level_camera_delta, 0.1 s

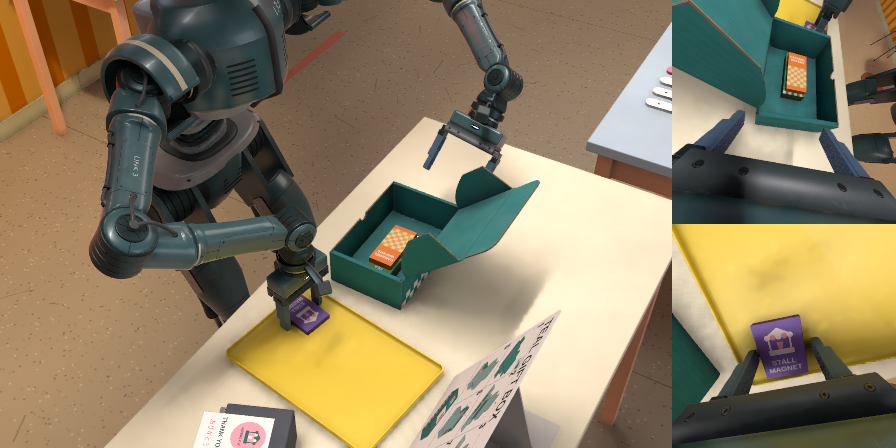R -101 1162 1031, 0 100 0, -67 0 -74, 73. L 199 1060 1288, -48 73 -48, -78 -11 61, 104. Base. Camera 1179, -2 68 74, 100 3 0

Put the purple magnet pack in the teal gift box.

R500500500500500499499
